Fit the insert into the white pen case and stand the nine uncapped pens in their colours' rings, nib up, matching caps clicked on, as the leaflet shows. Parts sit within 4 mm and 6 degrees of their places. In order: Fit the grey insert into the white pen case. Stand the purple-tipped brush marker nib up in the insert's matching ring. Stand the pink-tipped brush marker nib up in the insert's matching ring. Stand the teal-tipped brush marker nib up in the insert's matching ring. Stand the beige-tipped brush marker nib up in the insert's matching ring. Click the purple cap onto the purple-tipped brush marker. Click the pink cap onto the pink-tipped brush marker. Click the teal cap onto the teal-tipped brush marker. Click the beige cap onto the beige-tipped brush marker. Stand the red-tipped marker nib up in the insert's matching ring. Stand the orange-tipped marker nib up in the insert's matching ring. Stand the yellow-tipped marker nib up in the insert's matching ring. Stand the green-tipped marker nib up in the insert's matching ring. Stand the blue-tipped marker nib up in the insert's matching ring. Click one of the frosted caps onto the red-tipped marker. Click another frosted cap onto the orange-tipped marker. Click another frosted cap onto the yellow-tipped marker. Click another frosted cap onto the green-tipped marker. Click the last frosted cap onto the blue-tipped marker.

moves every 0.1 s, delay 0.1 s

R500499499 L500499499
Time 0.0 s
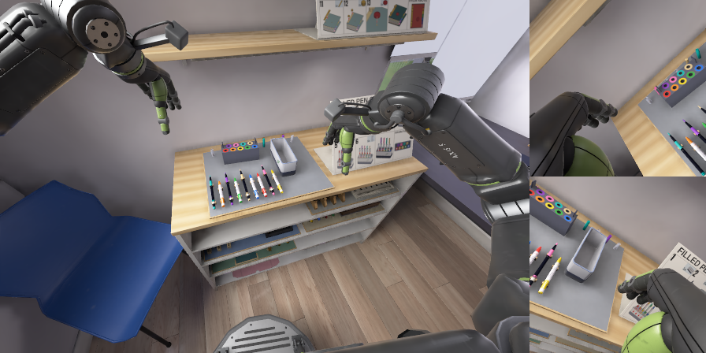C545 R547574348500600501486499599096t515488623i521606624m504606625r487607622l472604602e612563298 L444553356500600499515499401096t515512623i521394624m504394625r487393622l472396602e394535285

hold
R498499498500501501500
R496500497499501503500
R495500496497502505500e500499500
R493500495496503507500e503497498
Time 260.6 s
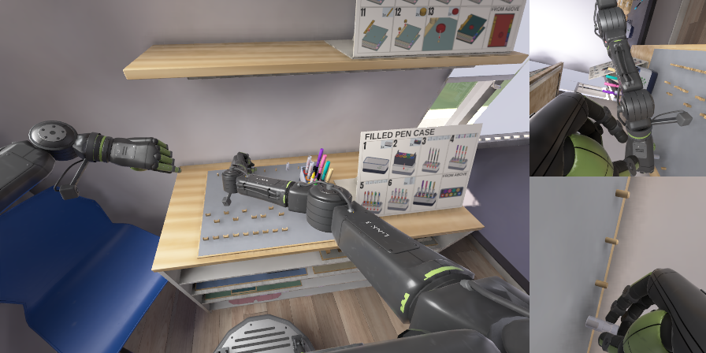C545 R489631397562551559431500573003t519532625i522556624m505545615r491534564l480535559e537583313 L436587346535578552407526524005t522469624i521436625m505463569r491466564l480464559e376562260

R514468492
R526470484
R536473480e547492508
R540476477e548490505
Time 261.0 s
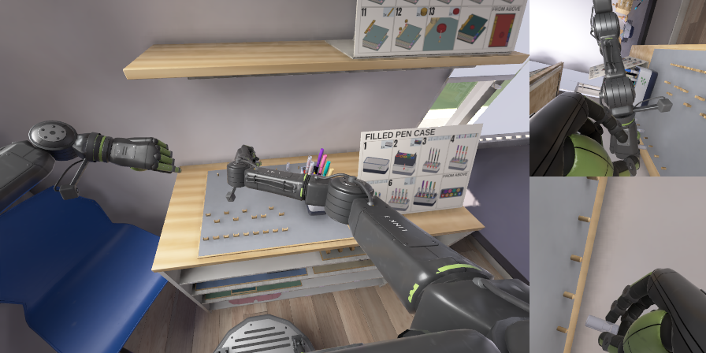C545 R495619393562552559431500572003t519533625i522556624m505546616r491534564l480535559e548581316 L436587346535578552407526524005t522469624i521436625m505463569r491466564l480464559e377562259

R541477475e547493500
R541477475e545493497
R541478476
R542477476
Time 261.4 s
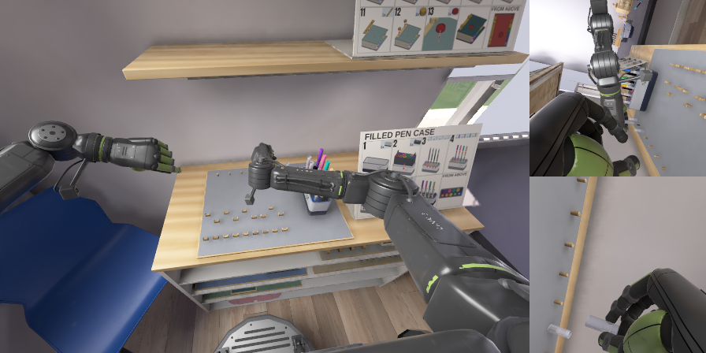C545 R512610383562552559431499572003t519533625i522556624m505546616r491534564l480535559e569577317 L436587346535578552407526524005t522469624i521436625m505463569r491466564l480464559e376562259

R542477475
R542477475
R541478475
R540479477
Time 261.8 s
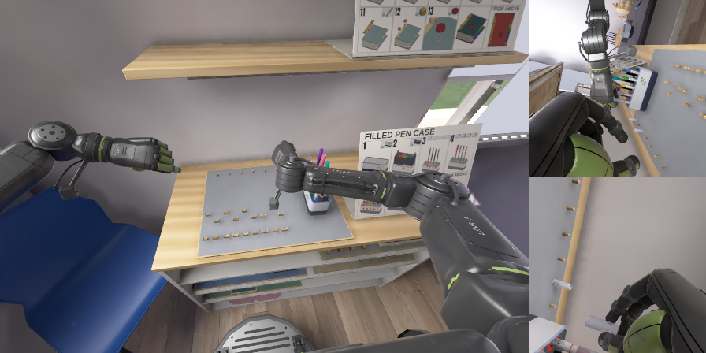C545 R529600373562552559431499572003t519533625i522556624m505546616r491534564l480535559e588574312 L436587346535578552407526524005t522469624i521436625m505463569r491466564l480464559e376562260

R534486480e532487484
R526493484
R514497491
R505499497
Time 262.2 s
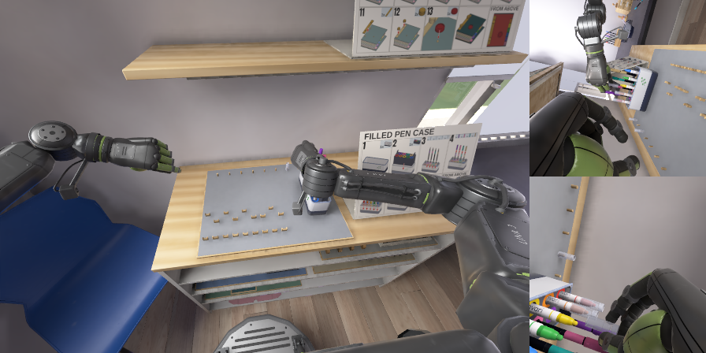C545 R542596366562551559431500572003t519533625i522556624m505546616r491534564l480535559e602569306 L436587346535578552407526524005t522469624i521436625m505463569r491466564l480464559e376562260

hold
hold
hold
R501501498
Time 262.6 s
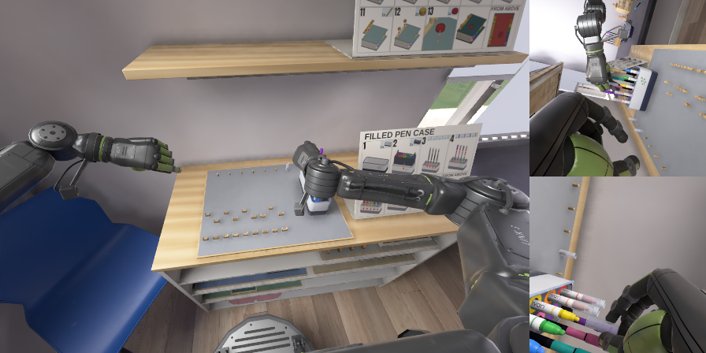C545 R542596365562552559431500573003t519533625i522556624m505546616r491534564l480535559e603569305 L436587346535578552407526524005t522469624i521436625m505463569r491466564l480464559e376562260

R502504498
R502505498
R502505498
R501505499
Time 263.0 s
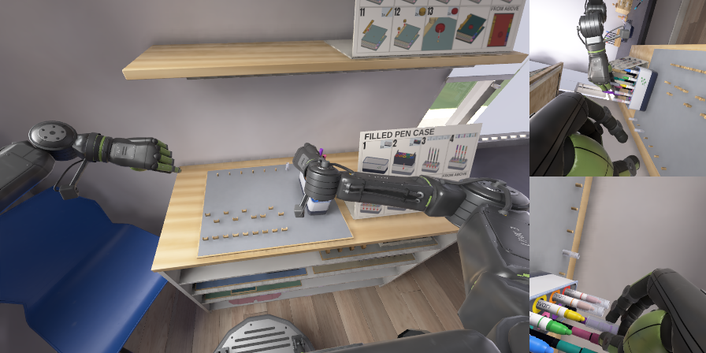C545 R543597365562552559431500573003t519533625i522556624m505546616r491534564l480535559e603569305 L436587346535578552407526524005t522469624i521436625m505463569r491466564l480464559e376562260

R500505499
R500504499
R501503499
R501502499
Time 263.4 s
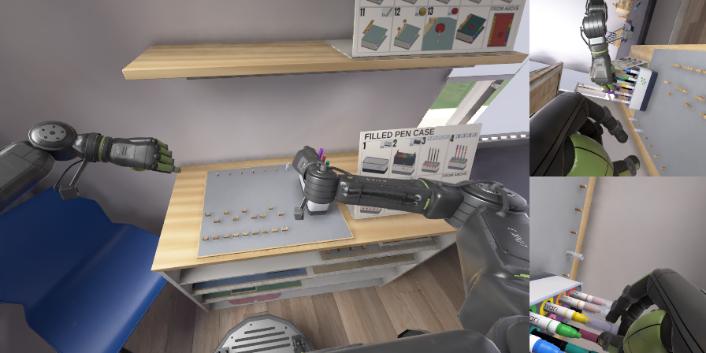C545 R543600365562552559431500573003t519533625i522556624m505546616r491534564l480535559e603571304 L436587346535578552407526524005t522469624i521436625m505463569r491466564l480464559e376562260

hold
hold
hold
R500508498
R499517498
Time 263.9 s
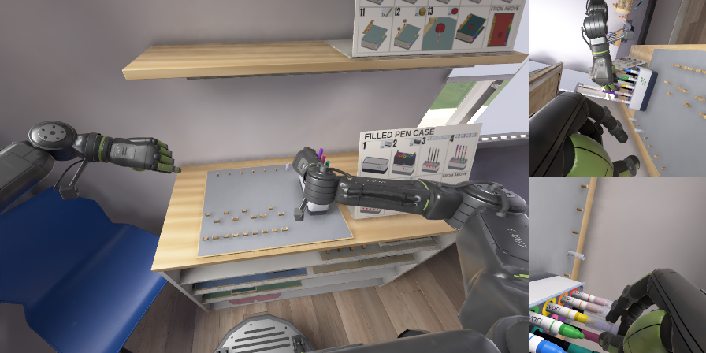C545 R543600365562552559431500573003t519533625i522556624m505546616r491534564l480535559e603571304 L436587346535578552407526524005t522469624i521436625m505463569r491466564l480464559e376562260

R500517499
R501512499
R502516499t499501500m500502502
R502519499t499502500
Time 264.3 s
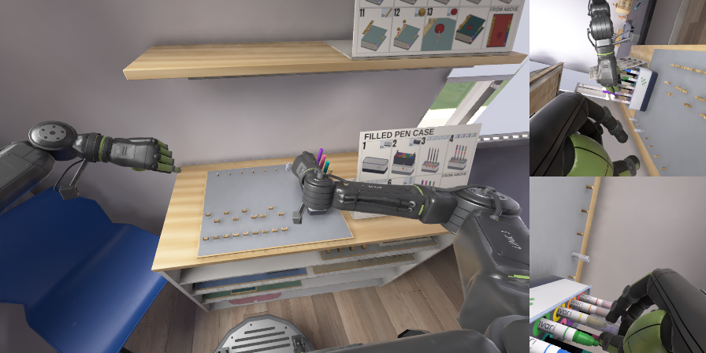C545 R542604366562550560431498573003t519533625i522556624m505545615r491534564l480535559e603574304 L436587346535578552407526524005t522469624i521436625m505463569r491466564l480464559e376562260

R503522499t498503499
R504523499t499506499m500504504
Rt500509498
R504521498t501512497m500503503
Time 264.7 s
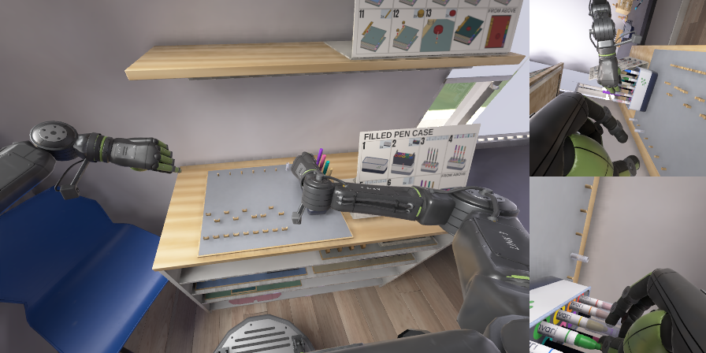C545 R542605367562549561431497573003t517529626i521552622m505542611r491534564l480535559e603575305 L436587347535578552407526525005t522469624i521436625m505463569r491466564l480464559e377562261

R503516498
R503510498
R503506499t502506498
R502503499t503508498
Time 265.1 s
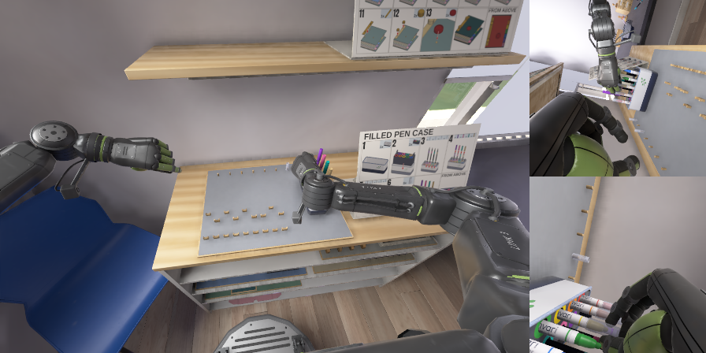C545 R542605366562550560431498573003t517530625i521552622m505542610r491534564l480535559e603574304 L436587347535578552407526524005t522469624i521436625m505463569r491466564l480464559e376562261

R502502498t504510498m500501502
Rt504513497m500502502
Rt503513498
Rt502513497
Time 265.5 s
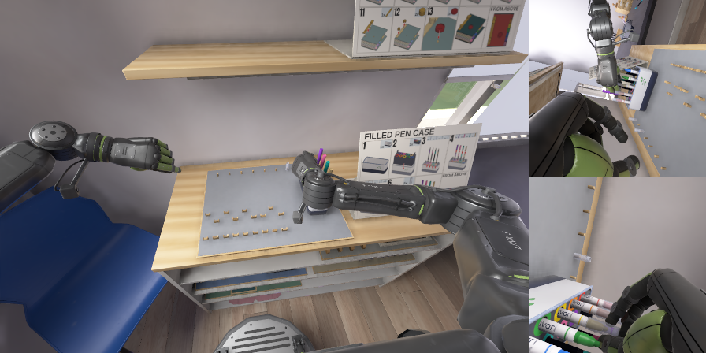C545 R543605366562551559431500573003t519530625i521553622m505543611r491534564l480535559e603574304 L436587347535578552407526524005t522469624i521436625m505463569r491466564l480464559e376562260

hold
Rt501492499i500504500m500499500
Rt503493499
Rt505493499i499504500
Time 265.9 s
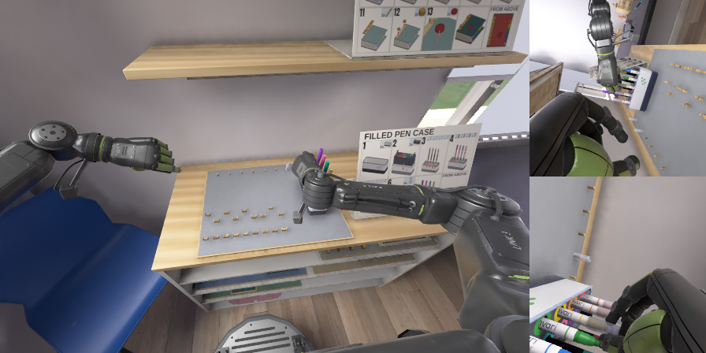C545 R543605366562551559431499573004t519530625i521554623m505543611r491534564l480535559e603574304 L436587346535578552407526524005t522469624i521436625m505463569r491466564l480464559e376562260

Rt502490499i500504500m500501501
Rt499494500i500505501
Rt497498501i501504501
hold
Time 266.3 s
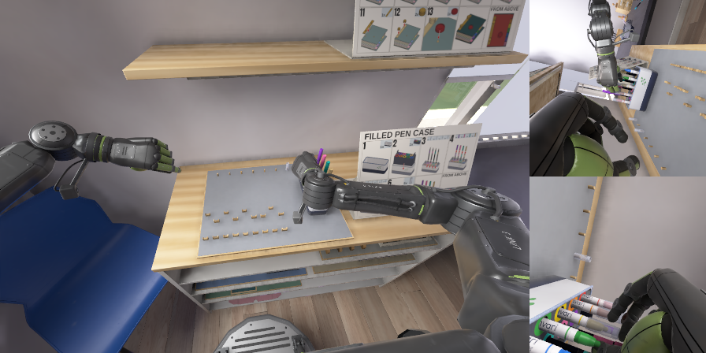C545 R543605366562551559431499573017t522519624i521560623m505542610r491534564l480535559e603574304 L436587346535578552407526524005t522469624i521436625m505463569r491466564l480464559e376562260

hold
hold
Rm500501501
hold
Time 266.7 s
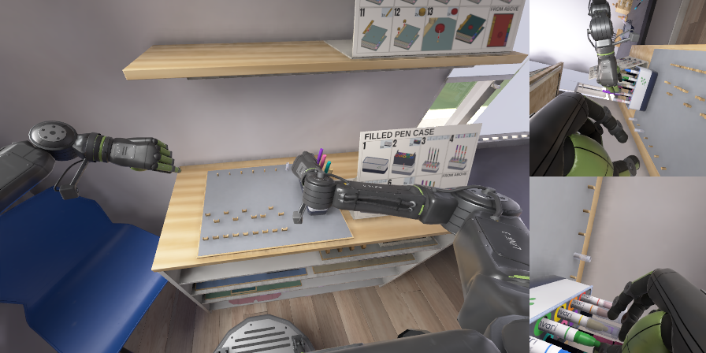C545 R543605366562551559431499573017t520520625i522562624m505542610r491534564l480535559e603574304 L436587346535578552407526524005t522469624i521436625m505463569r491466564l480464559e376562260

hold
R496492494e497494505
R490485491
R479492499500503500500t499502499
R471509511500507500500t499504499i499498500
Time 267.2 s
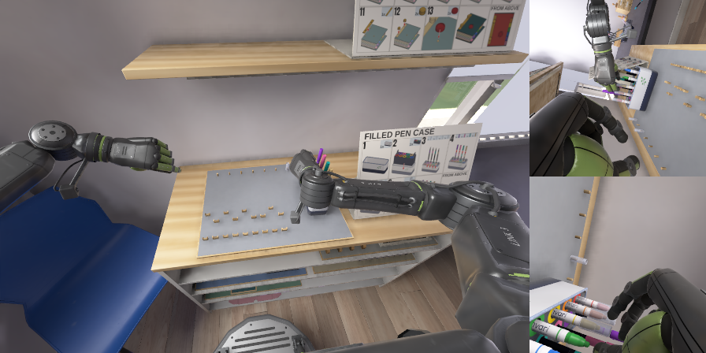C545 R539601364562552559432500573017t520520625i522562624m505543611r491534564l480535559e601572305 L436587346535578552407526524005t522469624i521436625m505463569r491466564l480464559e376562260

R470522524500508500500t499505499i499497500
R476527534500506500500t500504500i499496500
R481528539500505500500i500498500
R483528541500504500500i500500501e465508509
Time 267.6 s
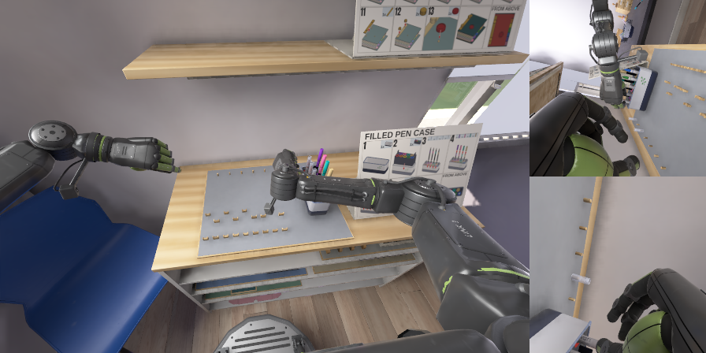C545 R528611375568552551440501580011t519526625i521559624m505543611r491534564l480535559e585578312 L436587346535578552407526524005t522469624i521436625m505463569r491466564l480464559e376562260

R484527542501503500500t500501500e463506508
R486525542501503501500i500501501e462505507
R489522536500502501500i500501501
R492516527
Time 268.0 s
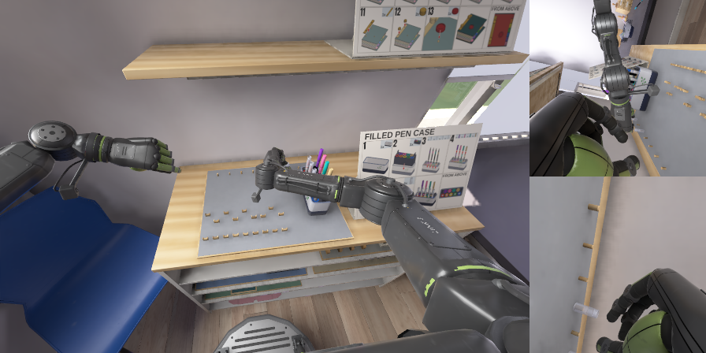C545 R521623392572552547445501583010t519527625i521560625m505543611r491534564l480535559e568581315 L436587346535578552407526524005t522469624i521436625m505463569r491466564l480464559e376562259

R496508515501500500500
hold
hold
R502499499
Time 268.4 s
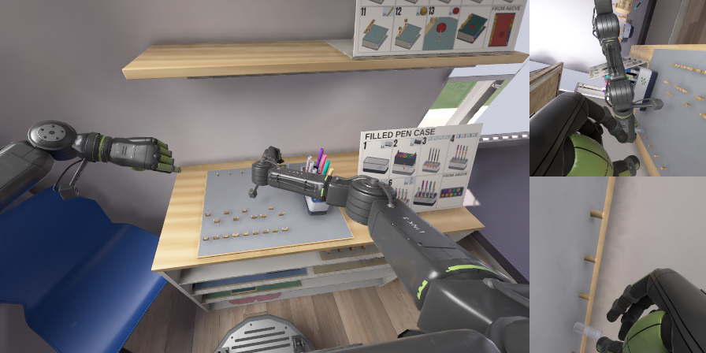C545 R519626398572551547445501584010t519527625i521561625m505543611r491534564l480535559e561582316 L436587346535578552407526524005t522469624i521436625m505463569r491466564l480464559e376562259

R501499499500500501500
hold
R505503502
R512509507
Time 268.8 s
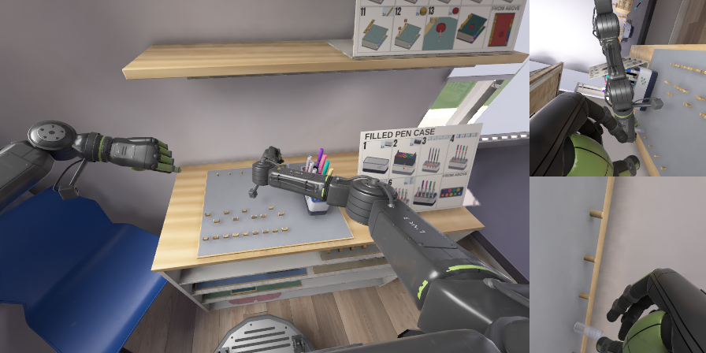C545 R519626398572552547445500584010t519527625i521561625m505543611r491534564l480535559e561582316 L436587346535578552407526524005t522469624i521436625m505463569r491466564l480464559e376562259

R517512510
R515511509
R511507506
hold
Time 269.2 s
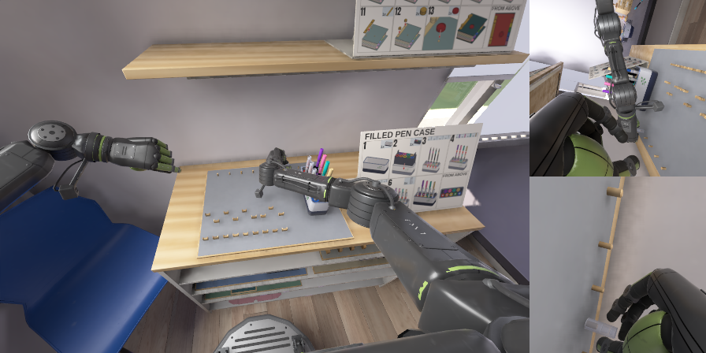C545 R525631402572552547445500584010t519527625i521561625m505543611r491534564l480535559e562583315 L436587346535578552407526524005t522469624i521436625m505463569r491466564l480464559e376562259

hold
R501499499
hold
hold
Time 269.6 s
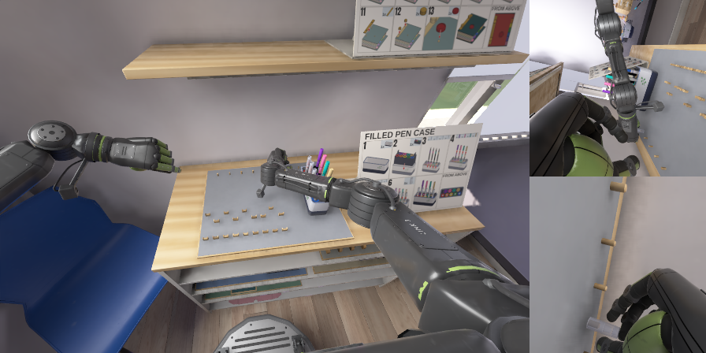C545 R526632402572552547445500584010t519527625i521561625m505543611r491534564l480535559e562584315 L436587346535578552407526524005t522469624i521436625m505463569r491466564l480464559e376562259

Rt500507500i500496500m500502503
Ri500492497m500503503
Ri500492497m500503504
Rt500504500i500492497m500504504
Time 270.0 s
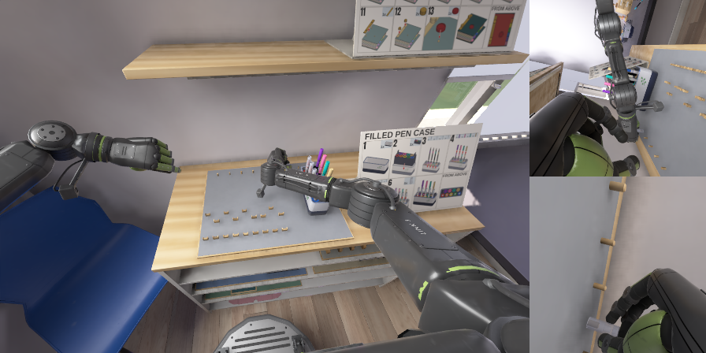C545 R526631403572552547445500584004t519531625i521556624m505544613r491534564l480535559e562584315 L436587346535578552407526524005t522469624i521436625m505463569r491466564l480464559e376562260

Rt499507499i500492497
Rt499509498i500492497m500503502
Rt499511497m500502501
Rt499512497m500501500
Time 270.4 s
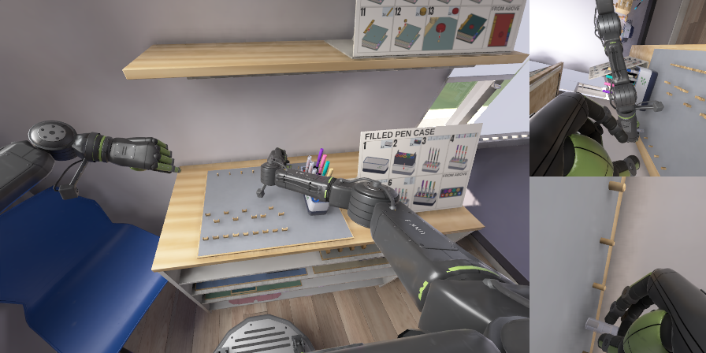C545 R526631403572552547445500584004t518531625i522555624m505545614r491534564l480535559e562584315 L436587346535578552407526524005t522469624i521436625m505463569r491466564l480464559e376562260

Rm500499499
hold
hold
Rt503492499i500504500m500496499
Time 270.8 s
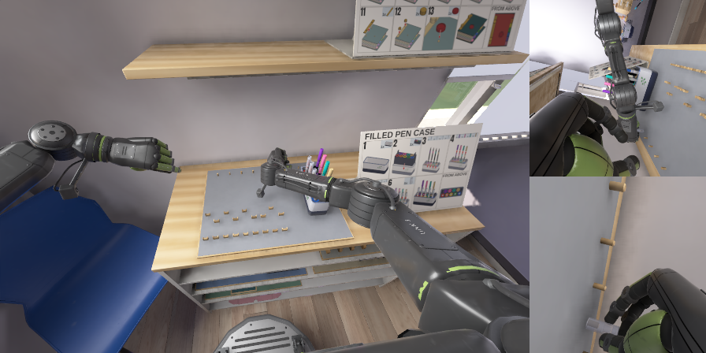C545 R526631403572552547445500584003t518532625i523555624m505545613r491534564l480535559e562584315 L436587346535578552407526524005t522469624i521436625m505463569r491466564l480464559e376562260

Rt506494499m500496500
Rt508493499i499504500m500496500
Rt502493500i500504500
Rt497497500m500501502
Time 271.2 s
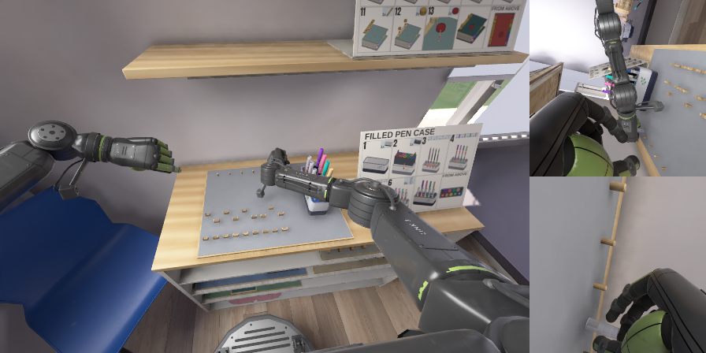C545 R526631403572552547445500584010t524525624i522559624m505540613r491534564l480535559e562584315 L436587346535578552407526524005t522469624i521436625m505463569r491466564l480464559e376562260

Rt495500501i501501500m500503503
Rm500506504
hold
Ri500499500m500505502
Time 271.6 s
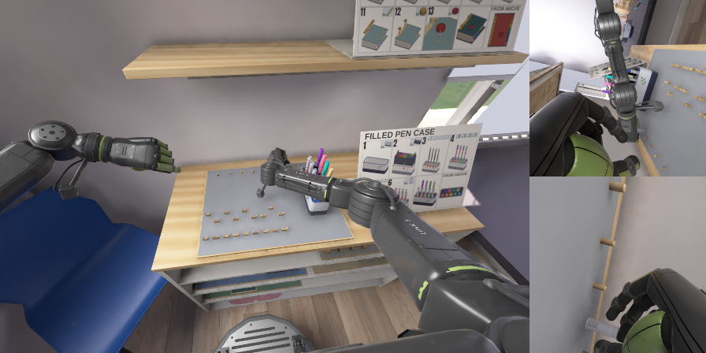C545 R526631403572551547445500584013t520523625i523561624m505542614r491534564l480535559e562584315 L436587346535578552407526524005t522469624i521436625m505463569r491466564l480464559e376562260

Rm500505502
hold
hold
Rm500502503
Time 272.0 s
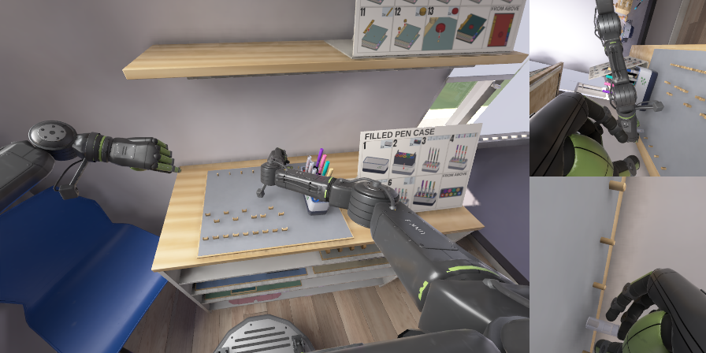C545 R526631403572551547445500584014t520524625i523560624m505544614r491534564l480535559e562584315 L436587346535578552407526524005t522469624i521436625m505463569r491466564l480464559e376562260

Rm500501502
R502501500m500500502
R503501501m500500502
Rm500500502
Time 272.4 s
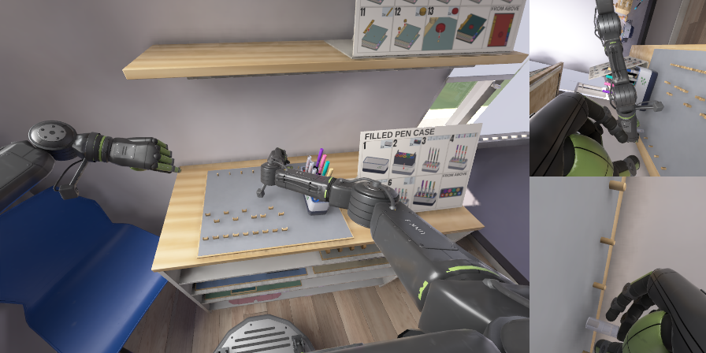C545 R526631403572551547445500584013t520524625i523560624m505542613r491534564l480535559e562584315 L436587346535578552407526524005t522469624i521436625m505463569r491466564l480464559e376562260

Rm500502502
Rm500504503
R502500499m500505503
Rm500505503
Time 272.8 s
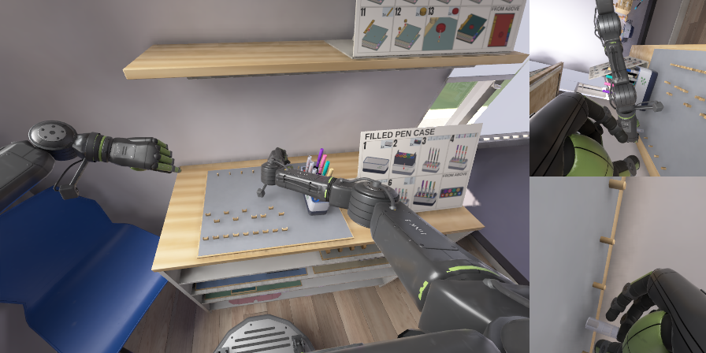C545 R526631403572551547445500584012t520524625i523560624m505542614r491534564l480535559e562584315 L436587346535578552407526524005t522469624i521436625m505463569r491466564l480464559e376562260

Rm500505502
hold
Rt499510499i498492497m500502501
Rm500501502
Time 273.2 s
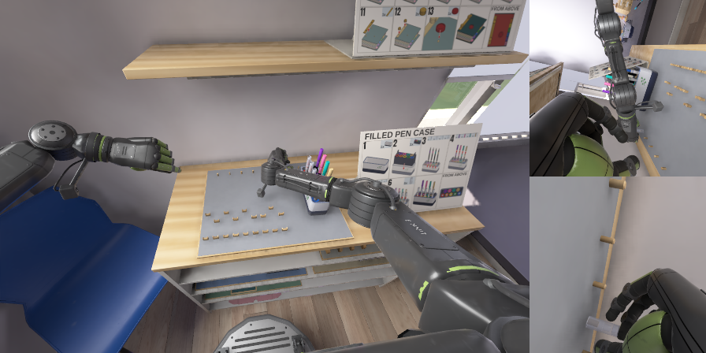C545 R526631403572552547445500584013t519524625i523559624m505544613r491534564l480535559e562584315 L436587346535578552407526524005t522469624i521436625m505463569r491466564l480464559e376562260

Ri499492497m500500502
Rt500504500i499492497m500499502
Rt500507499
Rt500510498i499493497
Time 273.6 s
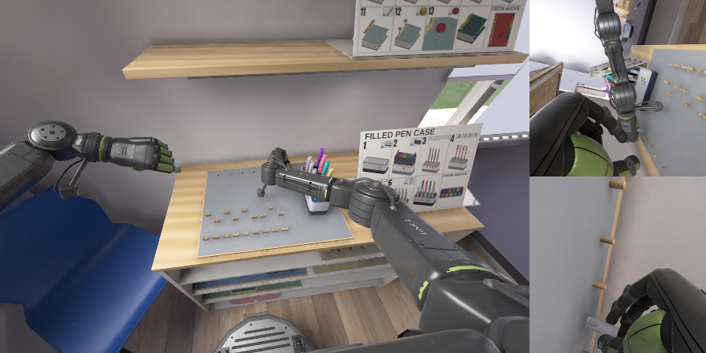C545 R526631403572552547445500584003t519530625i521554622m505542614r491534564l480535559e563584315 L436587346535578552407526524005t522469624i521436625m505463569r491466564l480464559e376562260

Rt500513497m500502501
Rt500514497m500503501
Rt500515496m500504501
Rt501515496
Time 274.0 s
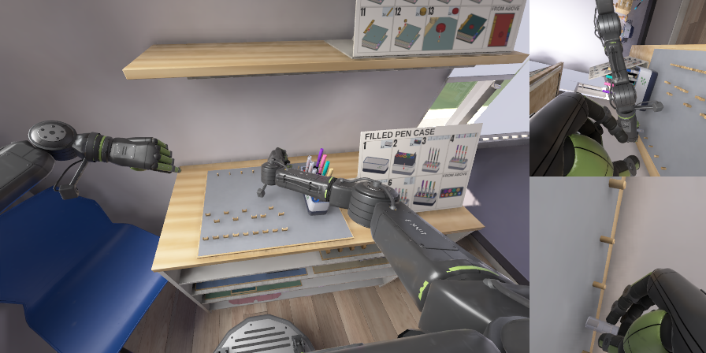C545 R526631403572551547445500584003t518532626i521555622m505543614r491534564l480535559e562584315 L436587346535578552407526524005t522469624i521436625m505463569r491466564l480464559e376562260

hold
hold
R501488500
R502475498
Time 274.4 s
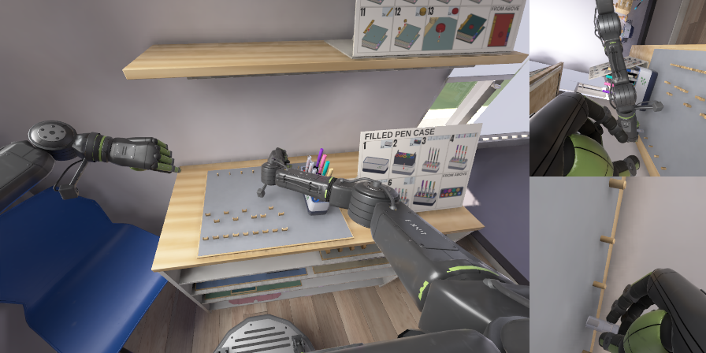C545 R526631403572552547445500584003t518533625i521556623m505545614r491534564l480535559e563584315 L436587346535578552407526524005t522469624i521436625m505463569r491466564l480464559e376562260

R503464489t501500499m500497499e517485504
R505461478t501499499m500496499e523485502
R508462469t501499499m500496500e528487499
R511465464500500500500t501504498m500497500e529489497
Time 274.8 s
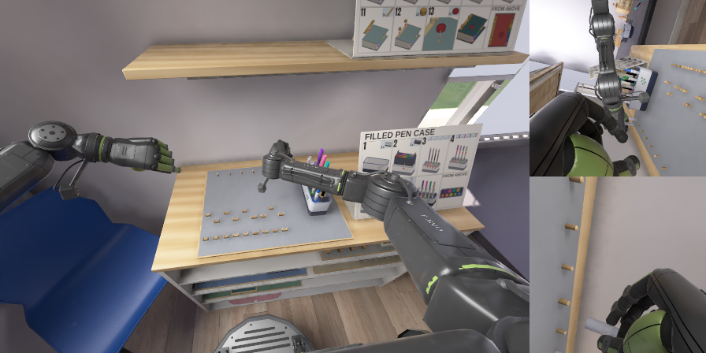C545 R527617397571552547445500584004t519529625i521553621m505541613r491534564l480535559e570579316 L436587346535578552407526524005t522469624i521436625m505463569r491466564l480464559e376562259

R513468460t500509498m500500501
R515469459500500500500t500514497m500503501
R516471458
R518473458500500499500
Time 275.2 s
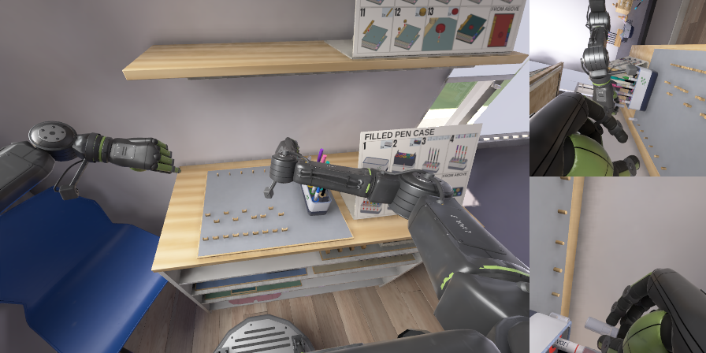C545 R533604380571552548444499583003t519530625i521553622m505541614r491534564l480535559e582575314 L436587346535578552407526524005t522469624i521436625m505463569r491466564l480464559e376562259

R520477457t500504499e525491491
R521481458500500500500t500506499m500502500e525491490
R519490464499500500500t500508499
R515498473499500500500
